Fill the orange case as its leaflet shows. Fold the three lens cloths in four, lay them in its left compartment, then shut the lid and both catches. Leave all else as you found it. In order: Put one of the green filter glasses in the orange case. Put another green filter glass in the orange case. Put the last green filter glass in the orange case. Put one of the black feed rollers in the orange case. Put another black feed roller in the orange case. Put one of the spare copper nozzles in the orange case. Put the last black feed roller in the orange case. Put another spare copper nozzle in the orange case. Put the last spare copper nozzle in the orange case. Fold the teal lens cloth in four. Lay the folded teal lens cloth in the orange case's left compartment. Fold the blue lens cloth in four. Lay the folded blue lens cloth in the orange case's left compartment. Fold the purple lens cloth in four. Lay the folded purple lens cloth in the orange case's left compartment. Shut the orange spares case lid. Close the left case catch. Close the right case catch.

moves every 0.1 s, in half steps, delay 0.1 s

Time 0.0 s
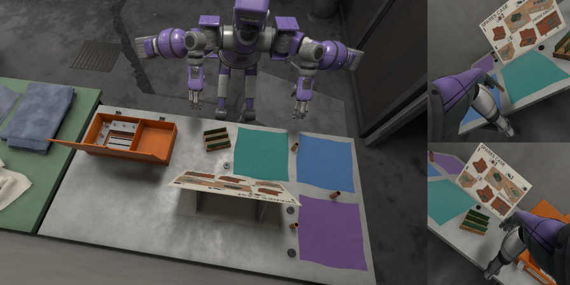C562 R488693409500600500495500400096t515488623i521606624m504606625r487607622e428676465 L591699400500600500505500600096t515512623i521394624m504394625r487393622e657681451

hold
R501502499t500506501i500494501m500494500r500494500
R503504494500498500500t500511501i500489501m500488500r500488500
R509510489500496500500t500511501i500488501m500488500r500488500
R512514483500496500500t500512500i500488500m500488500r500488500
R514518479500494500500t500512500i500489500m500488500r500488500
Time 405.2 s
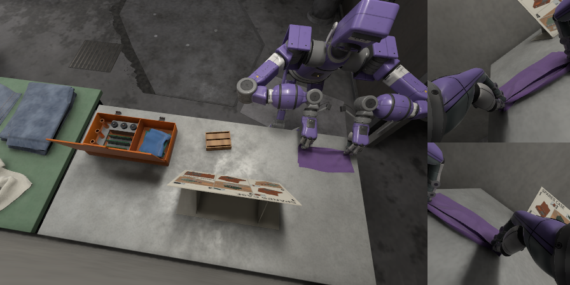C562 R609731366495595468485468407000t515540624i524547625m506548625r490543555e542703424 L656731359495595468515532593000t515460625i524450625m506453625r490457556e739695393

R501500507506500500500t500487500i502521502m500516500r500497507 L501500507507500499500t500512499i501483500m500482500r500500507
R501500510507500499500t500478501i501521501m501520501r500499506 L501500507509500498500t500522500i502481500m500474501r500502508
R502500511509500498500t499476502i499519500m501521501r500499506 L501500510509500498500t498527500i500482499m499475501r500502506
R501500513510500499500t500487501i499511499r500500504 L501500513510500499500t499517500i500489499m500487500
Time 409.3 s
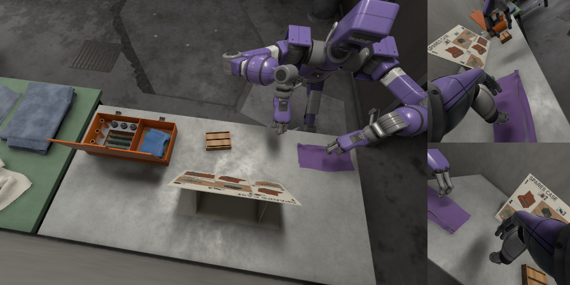C562 R571703377500600500495500400040t515519625i524575626m506574625r490541566e525687451 L636718355500600500598500518050t515485625i523421626m506421626r490460566e725690386

R452486504500496500500 L475540496500530500500
R457488504499496501500 L479556498500524500500
R463490504500496500500 L486558499500516500500e486522497
R472492505 L494548500
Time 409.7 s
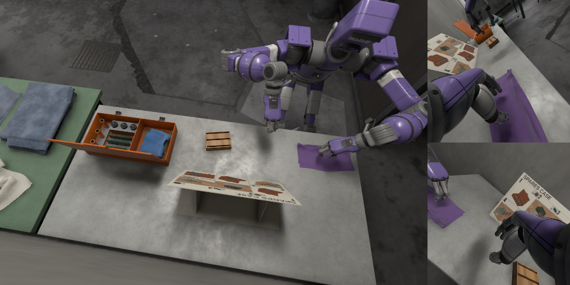C562 R562701378500600500499500400040t515519625i524575626m506574625r490541566e524687457 L631727355500600500600500498050t515485625i523421626m506421626r490460566e719695383

R480494502500498500500 L497536500
R490498501 L500520500
hold
hold
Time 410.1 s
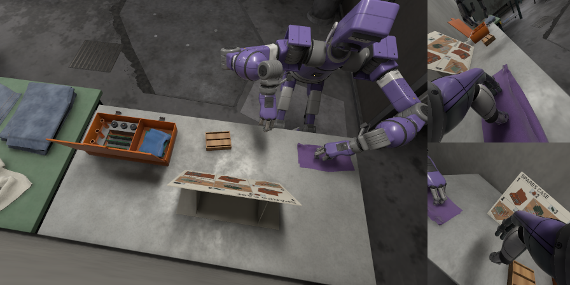C562 R558700379500600500500500400040t515519625i524575626m506574625r490541566e523687459 L630733355500600500600500496050t515485625i523421626m506421626r490460566e719698384

hold
L500502500
L500504500
L500506500
L500506500
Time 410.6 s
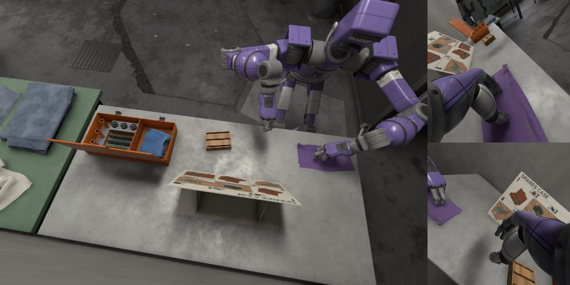C562 R558700379500600500500500400040t515519625i524575626m506574625r490541566e523687460 L630733355500600500600500496050t515485625i523421626m506421626r490460566e719698384

L500506500
L501508501
hold
hold
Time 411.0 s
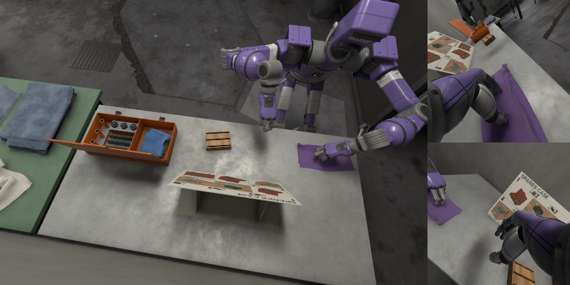C562 R558700379500600500500500400040t515519625i524575626m506574625r490541566e523687460 L630734355500600500600500496050t515486625i523421626m506421625r490460566e719698384

Li501499500
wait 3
Lt500495500i500505500m500505500
L500508500
Li500505500m500505500
Lt500495500i500505500m500505500
Lt500495500i500505500m500505500
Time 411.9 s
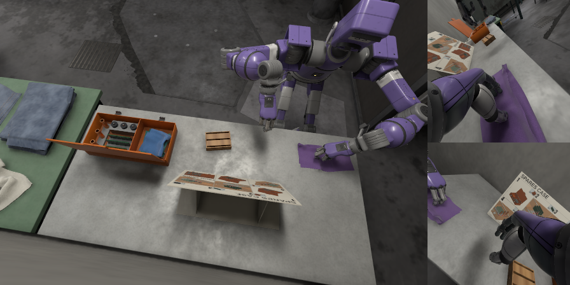C562 R558700379500600500500500400040t515519625i524575626m506574625r490541566e523687460 L630734355500600500600500496043t515483625i524424625m506425625r490460566e719698384

Li500505500m500505500
Lt501495500i500505500m500505500
Lt501495500i500505500m500505500
Lt501494500i500505500m500505500
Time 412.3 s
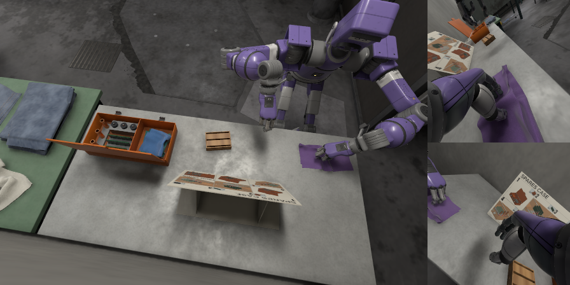C562 R558700379500600500500500400040t515519625i524575626m506574625r490541566e523687460 L630734355500600500600500496033t514478625i524431625m506431625r490460566e719698384

Lt500494500i500505500m500505500
Lt500494500i500505500m500505500
Lt500494500i500505500m500505500
Lt500494500i500505500m500505500
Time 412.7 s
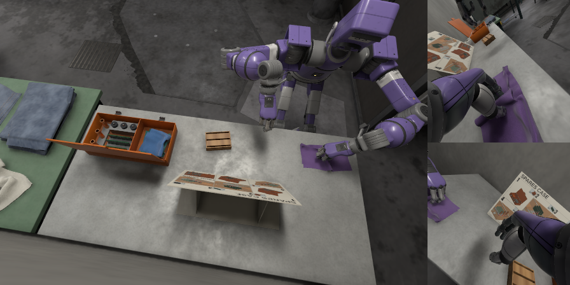C562 R558700379500600500500500400040t515519625i524575626m506574625r490541566e523687460 L630734355500600500600500496021t515472625i524437625m506437625r490460566e719698384

Lt500493499i500505500m500505500
Lt501493499i500505500m500505500
Lt501494500i500505500m500505500
Lt500495500i500505500m500505500
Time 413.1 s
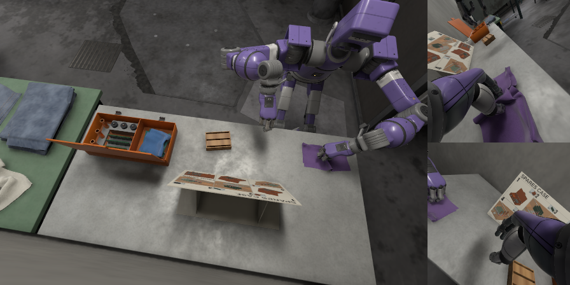C562 R558700379500600500500500400040t515519625i524575626m506574625r490541566e523687460 L630734355500600500600500496008t515466624i524443625m506443625r490460566e719698384

Lt500496500i500505500m500505500
Lt500494500i500505500m500505500
Lt500493499i500506499m500506499
Lt500495499i499502499m500502499
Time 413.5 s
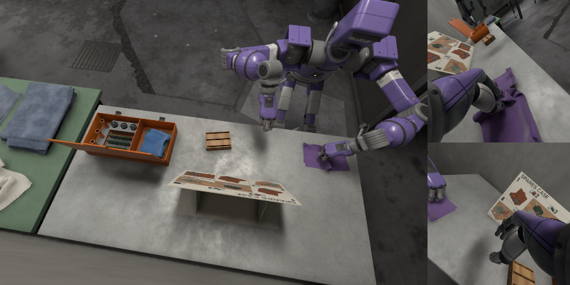C562 R558700379500600500500500400040t515519625i524575626m506574625r490541566e523687460 L630734355500600500600500496001t515464625i524448626m507448626r490460566e719698384

Lt502482494i497509497m499509496r500500498
Lt503469487i495514494m498514492r500500497
L503508500t505462481i494519491m497519489
Li495519491r500500497
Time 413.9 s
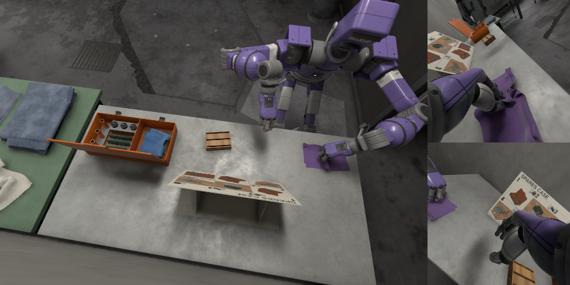C562 R558700379500600500500500400040t515519625i524575626m506574625r490541566e523687460 L630734355500600500600500496000t514463625i523449626m507448626r490460565e719698384

Lr500500497
L500508500i494517492
Lr500500497
hold
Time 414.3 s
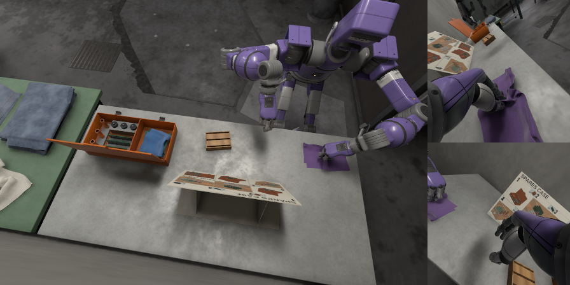C562 R558700379500600500500500400040t515519625i524575626m506574625r490541566e523687460 L630734355500600500600500496000t515462625i524450626m507448626r490460561e719698384

Lr500499497
hold
Lr500499498
Lr500499498
hold
L500510500r500499499
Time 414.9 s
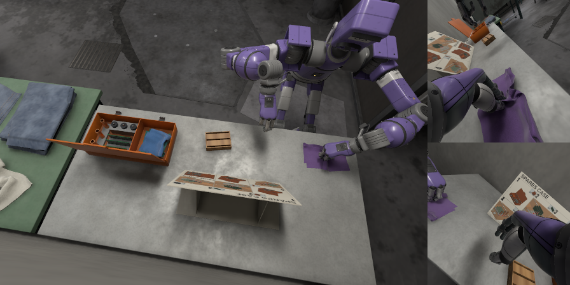C562 R558700379500600500500500400040t515519625i524575626m506574625r490541566e523687460 L630734355500600500600500496000t514462625i524450626m507448626r490458556e719698384

Lr500499500
L500508500
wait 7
L500502500
L501492501
L500478500i494518492
L500464500
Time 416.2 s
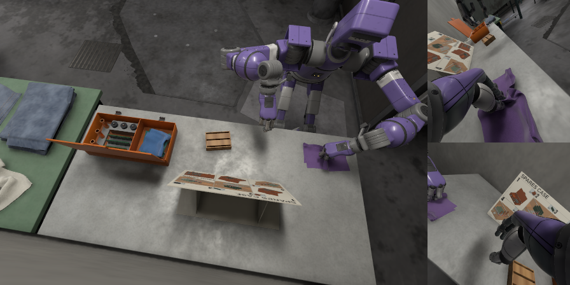C562 R558700379500600500500500400040t515519625i524575626m506574625r490541566e523687460 L630733355501600500600499496000t515462625i524450626m507448626r490457556e719698384

L500452500
L500448500t505462481
L500448500
L500446500
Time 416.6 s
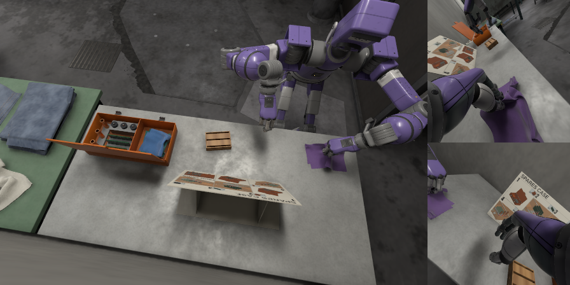C562 R558700379500600500500500400040t515519625i524575626m506574625r490541566e523687460 L630723355500600500600500496000t514462625i524450626m507449626r490457556e718694383

L500444500
L500444500e493466498
L500448500e494466500
L499446499
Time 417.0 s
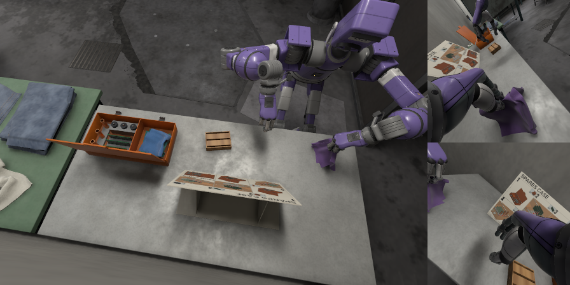C562 R558700379500600500500500400040t515519625i524575626m506574625r490541566e523687460 L630713355500600500600500496000t514462625i524450626m507449626r490457556e716688383

L499448501
L500448500
L500446500
L500446500
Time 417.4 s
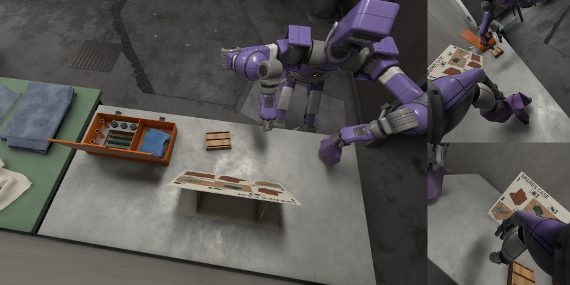C562 R558700379500600500500500400040t515519625i524575626m506574625r490541566e523687460 L630701355500600500600500496000t514462625i524450626m507449626r490457556e714682382

L500446500
L500448500
L500452500e487466504
L500458500
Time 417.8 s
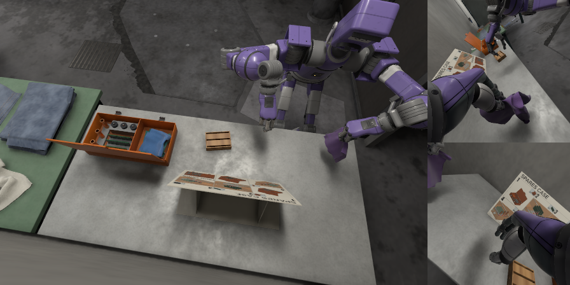C562 R558700379500600500500500400040t515519625i524575626m506574625r490541566e523687460 L630689355500600500600500496000t514462625i524450626m507449626r490457556e711676382

L500468500
L500478500
hold
L500496500
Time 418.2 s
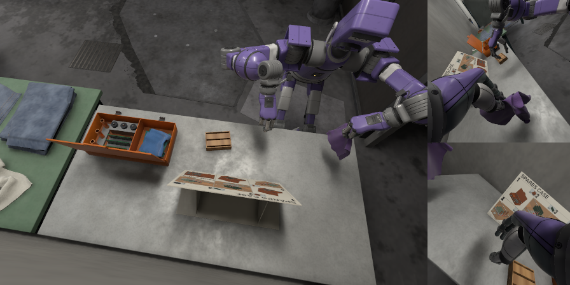C562 R558700379500600500500500400040t515519625i524575626m506574625r490541566e523687460 L630683355500600500600500496000t514462625i524450626m507449626r490457556e709671383

hold
hold
hold
hold
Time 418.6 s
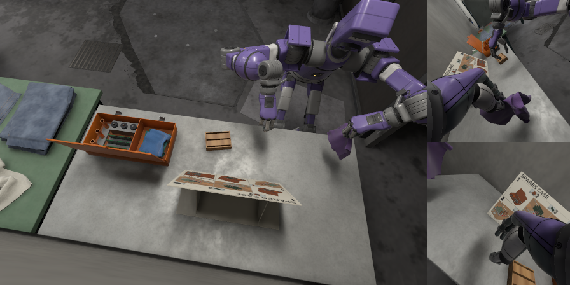C562 R558700379500600500500500400040t515519625i524575626m506574625r490541566e523687460 L630682355500600500600500496000t514462625i524450626m507449626r490457556e709671383

hold
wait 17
B500499500
B501497499
B501494499
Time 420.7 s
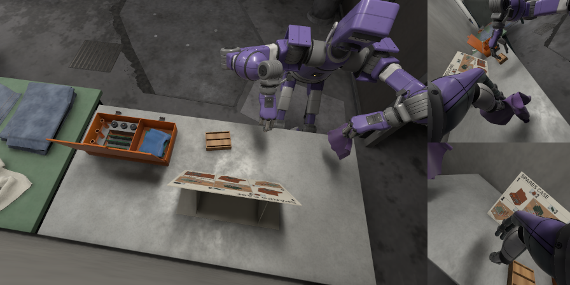C562 R558700379500600500500500400040t515519625i524575626m506574625r490541566e523687460 L630682355500600500600500496000t514462625i524450626m507449626r490457556e708671383

B502492499
B502490498
B503489497
B503487497
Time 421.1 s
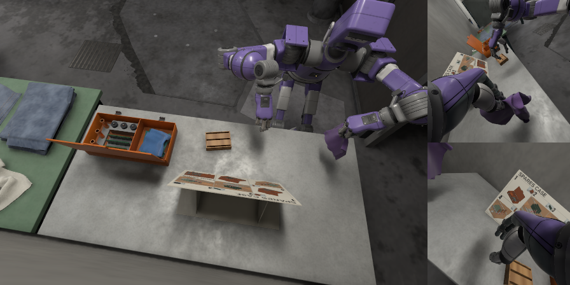C562 R554700379500600500499500400040t515519625i524575626m506574625r490541566e520687460 L626682355500600500600500496000t514462625i524450626m507449626r490457556e705671383

B503484497
B503482497
B504481497
B505480496
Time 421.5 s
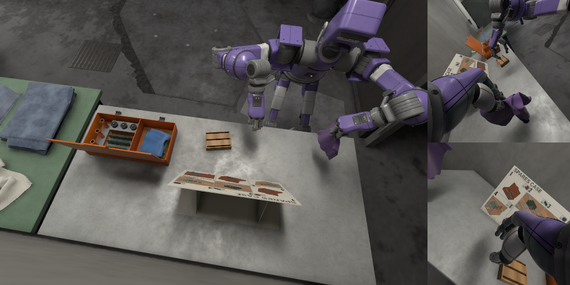C562 R546700380500600500498500400040t515519625i524575626m506574625r490541566e513687461 L618682355500600500600500495000t514462625i524450626m507449626r490457556e697671382

B505478496
B505475495
B505474495
B506473495
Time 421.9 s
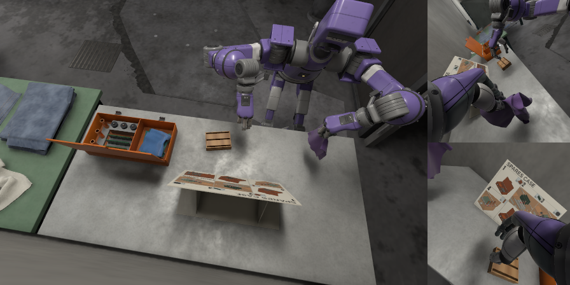C562 R534700381500600500497500400040t515519625i524575626m506574625r490541566e503687462 L606682355500600500600500494000t514462625i524450626m507449626r490457556e686671381

B507471495
B507469494
B507468494
B507467494
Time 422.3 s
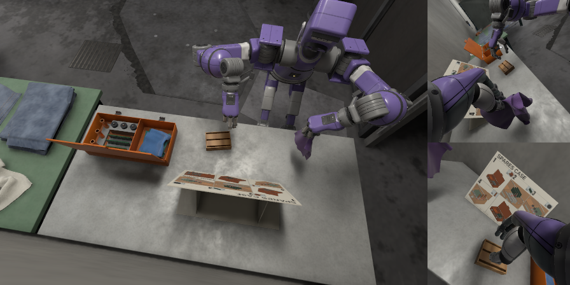C562 R522700382500600500496500400040t515519625i524575626m506574625r490541566e490687464 L593682355500600500600500492000t514462625i524450626m507449626r490457556e672671380

B507465493
B507465493
B508464493
L500500500 B508462493
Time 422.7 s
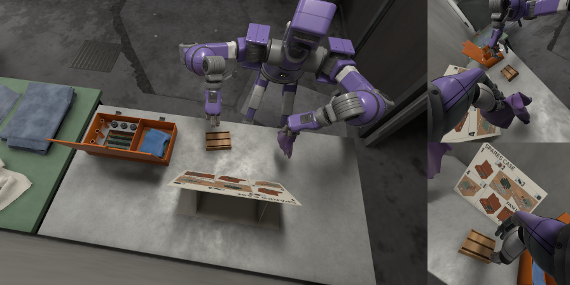C562 R503700385500600500493500400040t515519625i524575626m506574625r490541566e475687467 L573682356500600500599500490000t514462625i524450626m507449626r490457556e655671380

B508461493
B508461493
B508460492
B509460492
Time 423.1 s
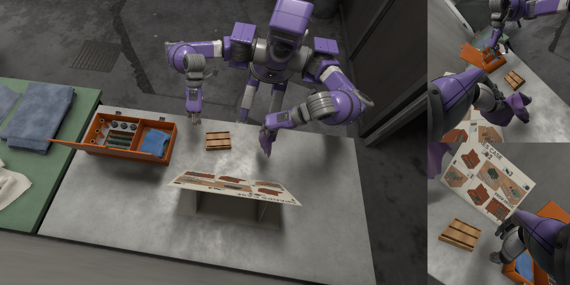C562 R486700387500600500492500400040t515519625i524575626m506574625r490541566e458687470 L556682357501600500599500488000t514462625i524450626m507449626r490457556e636671379

B509459492
B509459492
B508459492
B508458492
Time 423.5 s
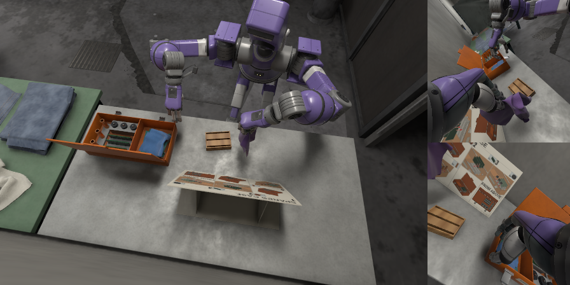C562 R463700391500600500489500401040t515519625i524575626m506574625r490541566e440687475 L532682359501600500599500485000t514462625i524450626m507449626r490457556e616671379

B509458492
B509458492
B509458492
B509458492
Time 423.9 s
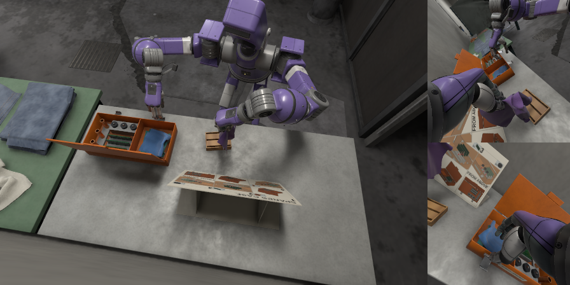C562 R443700395500600500487500401040t515519625i524575626m506574625r490541566e421687479 L511683362500600500599500483000t514462625i524450626m507449626r490457556e595671379

B509459492
B509460492
B508460493
B508460493
